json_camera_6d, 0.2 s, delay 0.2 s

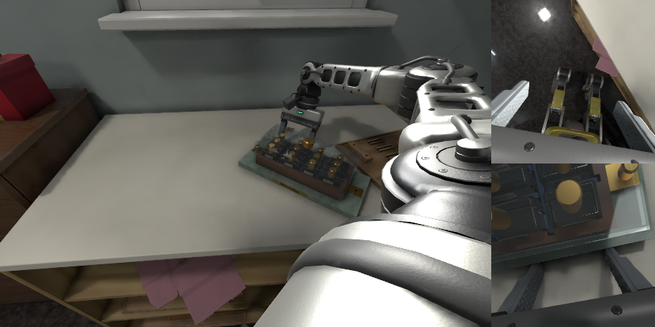R 149 -58 673, -18 88 45, -82 -38 42, 80. L -299 -11 82, 0 74 67, 69 -48 53, 110. Base. Head -46 42. Camera 426, 0 -74 -67
{"right": {"position": [0.149, -0.058, 0.673], "rotation": [-0.544, 0.295, -0.786, -0.821, -0.383, 0.424], "gripper": 0.080}, "left": {"position": [-0.299, -0.011, 0.082], "rotation": [-0.719, -0.465, 0.517, 0.695, -0.481, 0.535], "gripper": 0.110}, "base": [0.000, 0.000, 0.000], "head": [-0.802, 0.732]}

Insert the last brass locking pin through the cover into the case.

{"right": {"position": [0.111, -0.035, 0.646], "rotation": [-0.424, 0.316, -0.849, -0.893, -0.303, 0.333], "gripper": 0.080}, "left": {"position": [-0.300, -0.010, 0.081], "rotation": [-0.719, -0.465, 0.516, 0.695, -0.482, 0.534], "gripper": 0.110}, "base": [0.000, 0.000, 0.000], "head": [-0.800, 0.732]}
